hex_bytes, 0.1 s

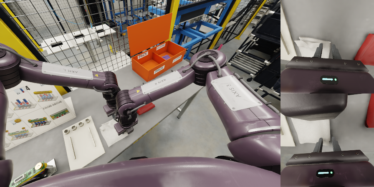R -81 597 193, -13 99 3, 81 9 59, 30. L -141 597 276, -3 99 -11, 81 9 58, 30. Base. Head -6 53. Camera 629, 0 80 60, 100 0 0

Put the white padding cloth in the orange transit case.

7FA808830800800800B94800803830800800800B9C800800800800800
